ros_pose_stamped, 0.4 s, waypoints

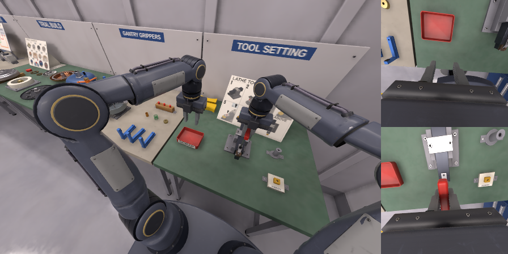R 473 -40 205, -1 0 -100, -2 -100 0, 17. L 420 200 241, 0 0 -100, 0 -100 0, 40. Base. Camera 46 34 627, 63 29 -72, 41 -91 0
right_pose: {position: {x: 0.4731, y: -0.0397, z: 0.2046}, orientation: {x: 1.000, y: -0.010, z: -0.004, w: 0.002}}
right_gripper: {position: 0.0172}
left_pose: {position: {x: 0.4202, y: 0.2000, z: 0.2412}, orientation: {x: 1.000, y: 0.001, z: -0.002, w: 0.000}}
left_gripper: {position: 0.0397}
base: {forward: 0.0000, left: 0.0000, turn_left: 0.000}

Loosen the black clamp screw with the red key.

right_pose: {position: {x: 0.4734, y: -0.0400, z: 0.2123}, orientation: {x: 0.994, y: -0.114, z: -0.004, w: 0.000}}
right_gripper: {position: 0.0002}
left_pose: {position: {x: 0.4201, y: 0.1999, z: 0.2413}, orientation: {x: 1.000, y: 0.001, z: -0.002, w: 0.000}}
base: {forward: 0.0000, left: 0.0002, turn_left: 0.000}
